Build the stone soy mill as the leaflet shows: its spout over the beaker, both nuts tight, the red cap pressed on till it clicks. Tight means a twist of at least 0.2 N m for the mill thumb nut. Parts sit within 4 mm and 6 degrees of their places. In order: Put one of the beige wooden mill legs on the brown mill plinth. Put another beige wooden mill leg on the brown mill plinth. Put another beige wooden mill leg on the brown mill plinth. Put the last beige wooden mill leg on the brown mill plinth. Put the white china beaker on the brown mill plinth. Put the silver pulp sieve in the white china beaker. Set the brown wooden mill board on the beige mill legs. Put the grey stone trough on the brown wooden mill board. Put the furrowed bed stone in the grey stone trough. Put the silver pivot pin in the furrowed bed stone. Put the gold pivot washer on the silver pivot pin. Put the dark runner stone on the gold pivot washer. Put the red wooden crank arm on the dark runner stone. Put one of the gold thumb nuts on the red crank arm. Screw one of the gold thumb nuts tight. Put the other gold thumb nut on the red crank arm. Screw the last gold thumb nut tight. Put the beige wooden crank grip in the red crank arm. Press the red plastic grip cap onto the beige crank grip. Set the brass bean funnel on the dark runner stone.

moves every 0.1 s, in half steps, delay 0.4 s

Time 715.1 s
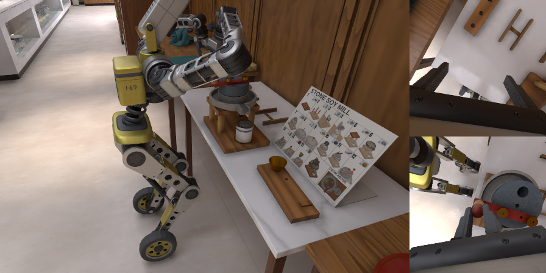C532 R509590530482597518569500572021e519555450 L502612634520597516561500421110e429569661

R496502493
R494502493
R495502495
hold
R499500498
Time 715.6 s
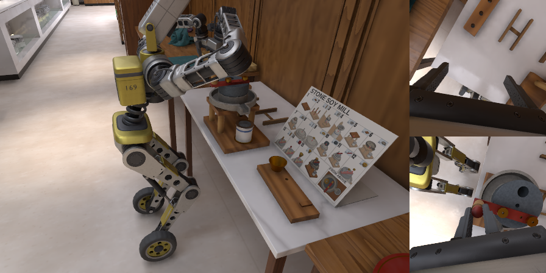C532 R508590529482597519569499572021e519555449 L502612634520597516561500421110e429569661

R502498499
hold
R500500500
hold
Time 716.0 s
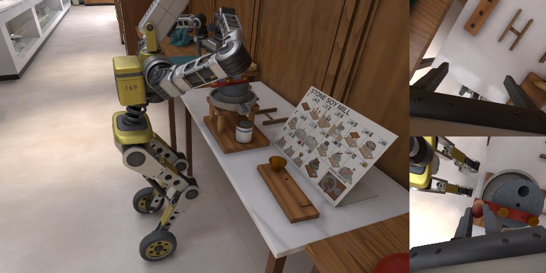C532 R508590529483597519569499572021e519555448 L502612634520597516561500421110e429569661

R500500500498500501516
hold
hold
hold
R499496498
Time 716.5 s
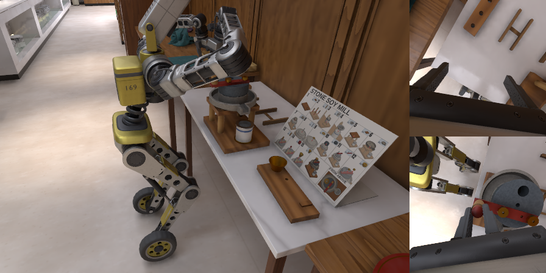C532 R508590529482597518569499572021e519555449 L502612634520597516561500421110e429569661

R499470498
R506448492500502500540e486478502
R531470467498512499540
R555508436495522497533
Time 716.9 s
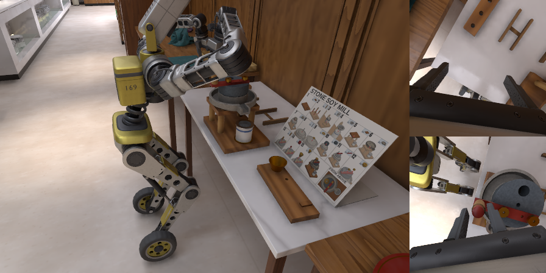C532 R508590529482597517569500572037e519555449 L502612634520597516561500421110e429569661

R568544422493530498500
R566568423491532498500
R565580425489534499500
R565580425491534496500e474548449
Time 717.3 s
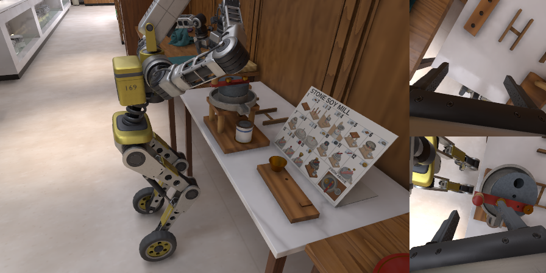C532 R513583524484597517574501568089e517553448 L502612634520597516561500421110e429569661

R565578425491534496500e471544454
R565578425491534496500e473544462
R565580425491534496500
R565578425491534496500
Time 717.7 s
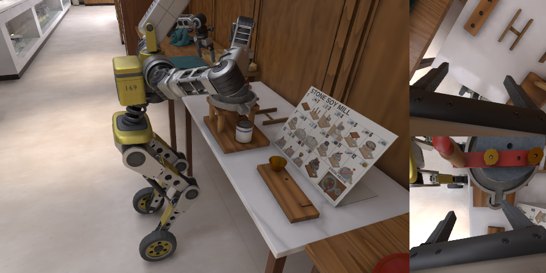C532 R528598506488598515588504547090e513565434 L502612634520597516561500421110e429569661

R565578425491534496500
R565578425491532496500
R565578425491532496500
R565578425491532496500
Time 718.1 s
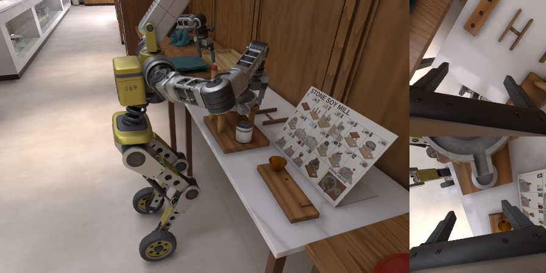C532 R540614492493599511597504526090e507575425 L502612634520597516561500421110e429569661

R565576425493530496500
R562574428493524496500e507508504
R551560441495518497500e513500509
R539542459497512497500e513500509
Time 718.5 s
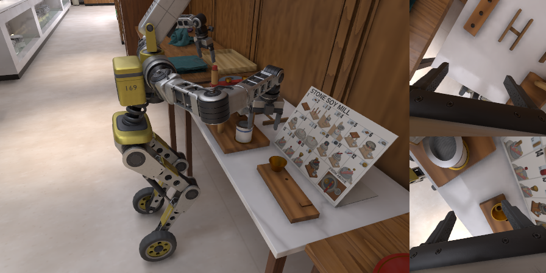C532 R556633473497600505600503497090e504582422 L502612634520597516561500421110e429569661

R522520482499506496500e507506504
R507506496499502498500e502502501
hold
hold
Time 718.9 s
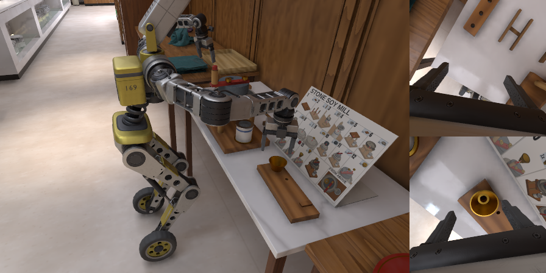C532 R567648458499600501598501480090e505584423 L502612634520597516561500421110e429569661

R502518499
R502536499
R499542498
R500536500
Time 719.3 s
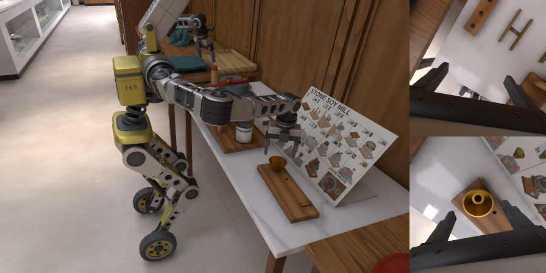C532 R569650457500600500598500479090e506584423 L502612634520597516561500421110e429569661

R500528500
R500520500
R500512500
hold
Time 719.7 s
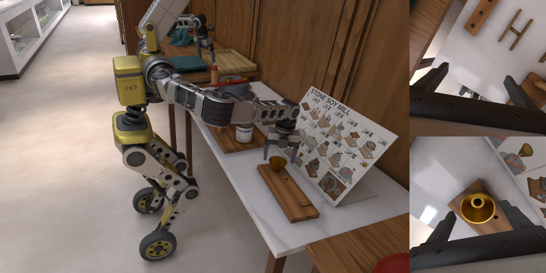C532 R569657456500600500598500479090e507585424 L502612634520597516561500421110e429569661

hold
R500500500500500500460
R500500500500500500460
R500500500500500500460
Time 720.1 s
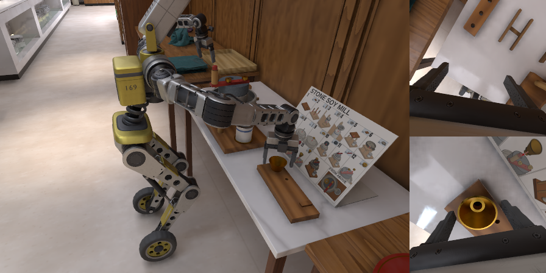C532 R569661456500600500598500479090e508586424 L502612634520597516561500421110e429569661

R500500500500500500460
R500500500500500500490
R500500500500500500490
R500500500500500500490
hold
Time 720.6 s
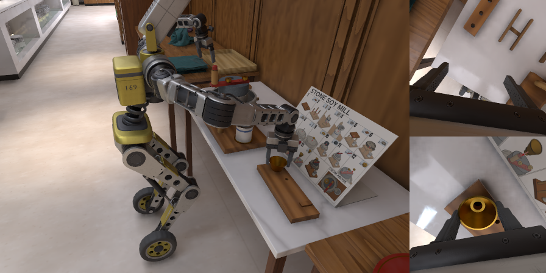C532 R569661456500600500598500479068e508586424 L502612634520597516561500421110e429569661

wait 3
R500478500
R497454505
R489430528500494500500
R479418553500486500500
R472414574500478500500
R467418585500474500500
R466420590498470501500e526464526
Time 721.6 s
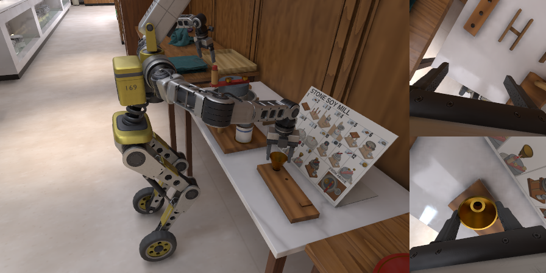C532 R569656457500600500598500479068e507586424 L502612634520597516561500421110e429569661

R466420590499468502500e530456534
R466420590501468502500
R464420590502468501500
R464420590500468500500
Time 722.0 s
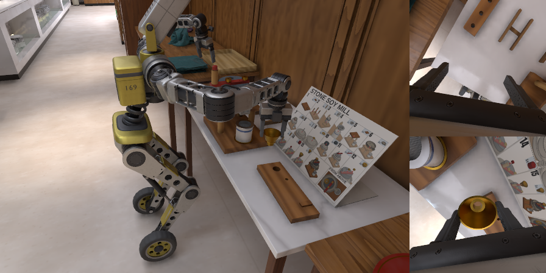C532 R562636474501600500600499497068e508582425 L502612634520597516561500421110e429569661

R466420590500466500500
R466420590501466502500
R466420590501468502500e522444567
R466420590500468500500
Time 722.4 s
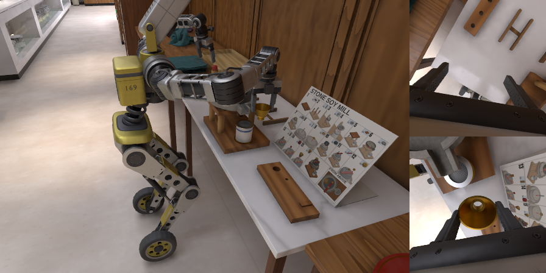C532 R555618494500600500598500521068e515572433 L502612634520597516561500421110e429569661

R464422590502468499500
R463436595502466499500
R460456601500466500500
R458484608500470500500e510472593
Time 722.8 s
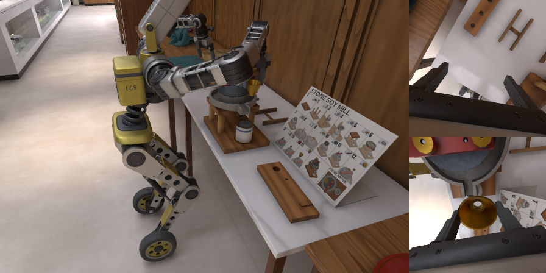C532 R547600514500600499589501545068e521561447 L502612634520597516561500421110e429569661

R461512603500474500500e508484585
R476538564502484499500
R492552523
R501536502
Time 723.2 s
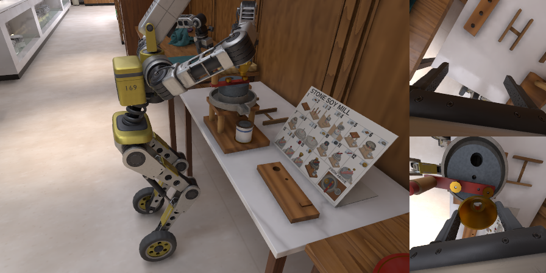C532 R538588536500600499575500567068e524552465 L502612634520597516561500421110e429569661

R501512498500500500500
hold
hold
hold
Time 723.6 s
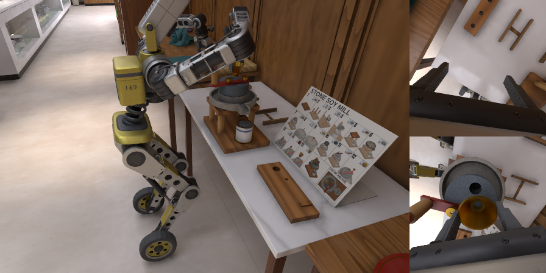C532 R534595548500600500568500574068e526552477 L502612634520597516561500421110e429569661

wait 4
R488500511
R477502523
R474506526
R478508520
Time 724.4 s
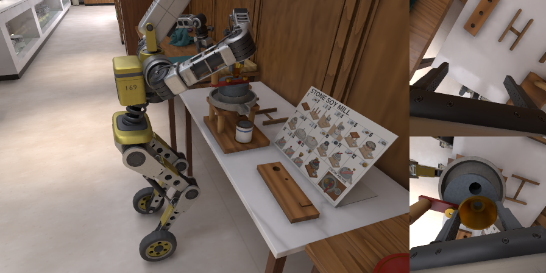C532 R534596547500600500568500574068e527553477 L502612634520597516561500421110e429569661

R488514511502500501500
R495522503
R499526498
R500528500
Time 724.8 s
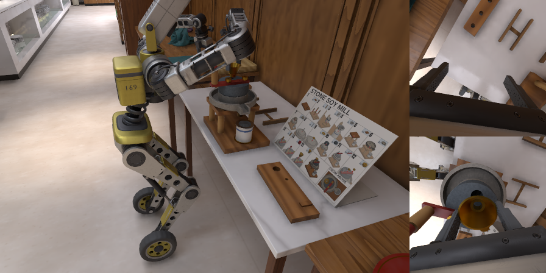C532 R530597551500600500568500574068e527552480 L502612634520597516561500421110e429569661

R500518500
hold
hold
R500500500500500500516
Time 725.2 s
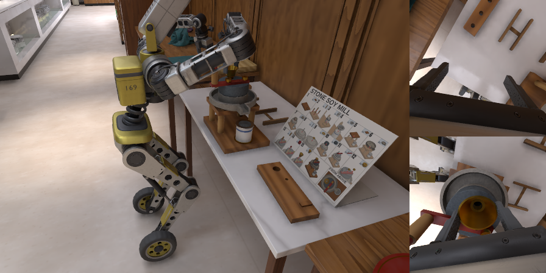C532 R528601552500600501568500574068e528554480 L502612634520597516561500421110e429569661

hold
hold
R500482500
R499454498
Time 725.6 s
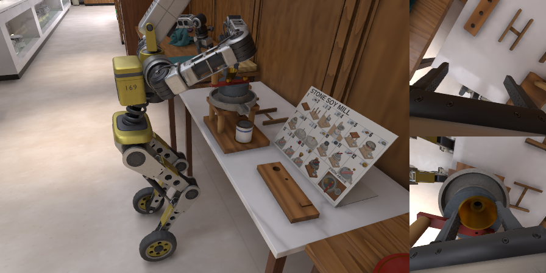C532 R528603552500600501568500574068e528555480 L502612634520597516561500421110e429569661

R507448471e486478477
R521464430e488490439
R532484401e491510409
R535500388e488524400
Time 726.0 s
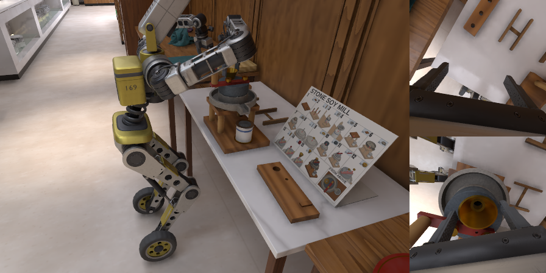C532 R529602552500600501568500573084e528554480 L502612634520597516561500421110e429569661

R534512386e484532401
R534522386e479538404
R535530388
R533534390
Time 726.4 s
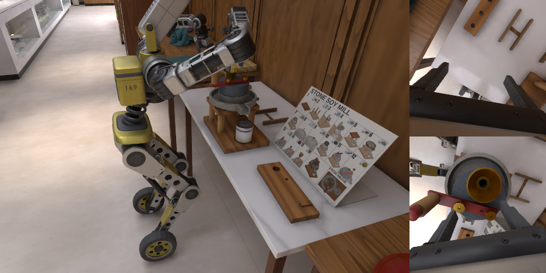C532 R532594539500600501568499574084e525552468 L502612634520597516561500421110e429569661

R533536390
R533538390
R533536390
R534536392e452536444
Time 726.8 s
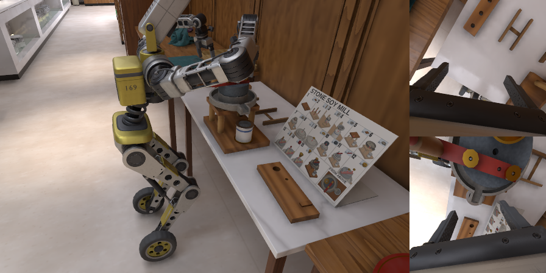C532 R539597517500600501568499574084e521561446 L502612634520597516561500421110e429569661

R529530407
R521522430
R514514457
hold
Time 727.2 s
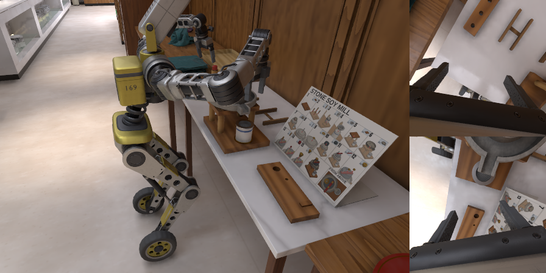C532 R547606490500600501568499574084e512573430 L502612634520597516561500421110e429569661

R501500498
hold
hold
hold
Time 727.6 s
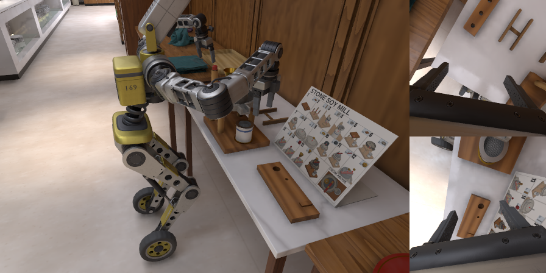C532 R552612474500600501568499574084e505578423 L502612634520597516561500421110e429569661

hold
hold
hold
hold
